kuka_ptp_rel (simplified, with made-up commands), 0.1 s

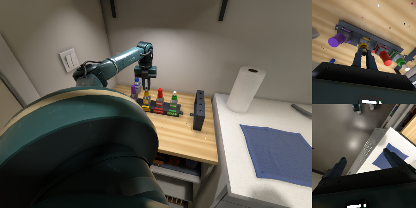R joints 123 33 -95 101 -60 97 -111, 401 -111 1240, 0 0 -100, 0 100 0, 110. L joints 22 80 -12 64 -103 96 33, 356 670 1024, 0 0 -100, 83 -56 0, 14. Torso joints 477. Base. Head 60 38. Camera 73 75 1418, 40 68 -61, 87 -50 0

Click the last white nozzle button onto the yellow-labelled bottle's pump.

R: PTP_REL {A1 -0.02, A2 -0.11, A3 -0.01, A4 -0.10, A5 0.00, A6 0.01, A7 0.00}
L: PTP_REL {A1 0.04, A2 -0.11, A3 -0.07, A4 -0.15, A5 -0.08, A6 -0.08, A7 -0.10}
L: GRIP(0.0)
